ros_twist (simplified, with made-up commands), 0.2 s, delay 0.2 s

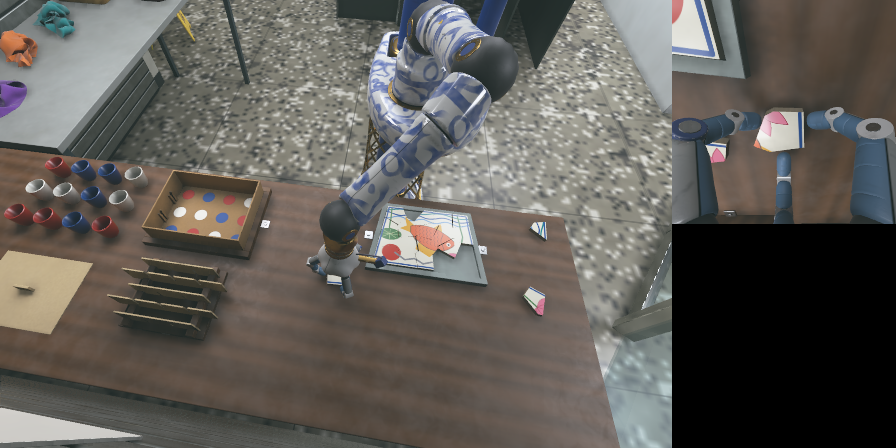R 563 -142 14, -1 -1 -100, 85 -53 0, 56, tips 0 -36 137, 31 18 138, -32 18 137. Base. Camera 873 -97 753, -52 -8 -85, -15 99 0

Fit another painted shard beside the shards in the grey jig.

twist: {linear: {x: 0.002, y: -0.002, z: -0.001}, angular: {x: 0.00, y: 0.00, z: 0.00}}
gripper: {position: 0.053}
thumb: {thumb_x: 0.000, thumb_y: 0.010, thumb_z: -0.005}
index: {index_x: -0.010, index_y: -0.004, index_z: -0.015}
middle: {middle_x: 0.014, middle_y: -0.009, middle_z: -0.014}
cmd_vel: {linear: {x: 0.000, y: 0.000}, angular: {z: 0.00}}
